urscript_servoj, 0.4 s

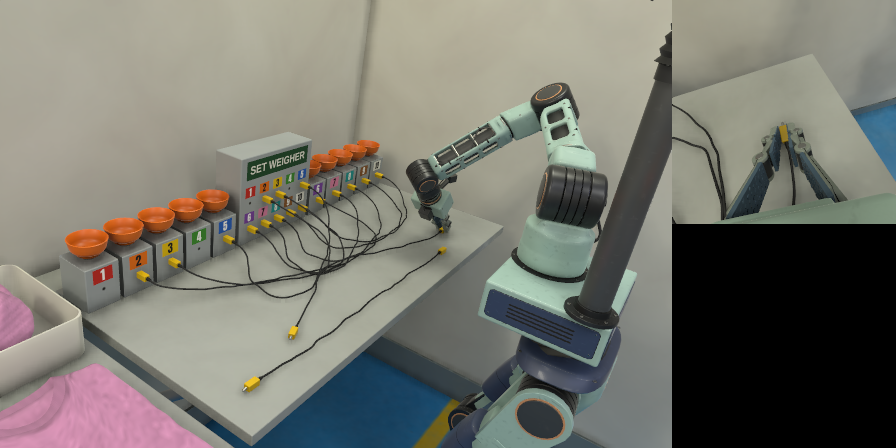R joints 70 72 56 116 -119 86 143, 406 -368 847, -2 -70 -71, -100 3 0, 13. Torso joints 390. Camera -142 1078 1518, 49 -76 -42, -81 -58 11
servoj([1.2272, 1.2528, 0.9782, 2.0214, -2.0730, 1.4959, 2.4987])
rq_move(231)
set_torso([0.390])

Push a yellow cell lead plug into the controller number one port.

servoj([1.2148, 1.1908, 1.0635, 2.0520, -1.9837, 1.5423, 2.4771])
rq_move(255)
